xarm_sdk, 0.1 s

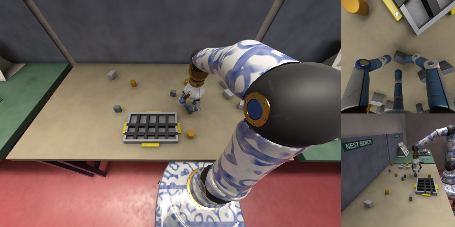R 405 47 922, 0 0 -100, 94 34 0, 37, tips 0 -26 146, 23 13 146, -23 14 146. Base. Head 0 55. Camera 12 151 1416, 57 0 -82, 0 -100 0
arm.set_servo_cartesian([404.6, 47.5, 922.5, -179.8, 0.0, 110.0])
arm.set_gripper_position(220)
arm.move_thumb(0.0, -26.3, 146.4)
arm.move_index(22.5, 13.3, 146.3)
arm.move_middle(-23.0, 13.6, 146.4)
base.move(0.0, 0.0, 0.0)
head.move(0.0, 55.1)

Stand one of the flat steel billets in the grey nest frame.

arm.set_servo_cartesian([404.6, 47.5, 920.3, -179.8, 0.0, 111.5])
arm.set_gripper_position(218)
arm.move_thumb(0.0, -26.7, 146.4)
arm.move_index(22.4, 13.3, 146.4)
arm.move_middle(-22.7, 13.5, 146.3)
head.move(-0.1, 55.0)
